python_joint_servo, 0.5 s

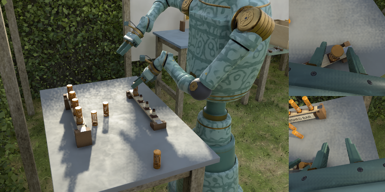R joints 34 95 -57 138 35 -44 -98, 410 -349 220, 75 13 -65, 16 -99 -1, 38. L joints 35 -6 -79 93 18 -89 -98, 378 -182 96, 64 -37 -68, -50 -87 1, 46. Torso joints 434. Base. Camera 740 1080 661, -28 -86 -44, -95 31 0
right.servo_j([0.589, 1.653, -0.990, 2.408, 0.608, -0.771, -1.714])
right.gripper.move(0.038)
left.servo_j([0.609, -0.107, -1.381, 1.614, 0.320, -1.555, -1.707])
left.gripper.move(0.046)
torso.move(0.434)
base.move(0.000, 0.000, 0.000)

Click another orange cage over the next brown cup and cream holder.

right.servo_j([0.589, 1.652, -0.990, 2.408, 0.609, -0.772, -1.714])
left.servo_j([0.708, -0.052, -1.220, 1.726, 0.515, -1.653, -1.815])
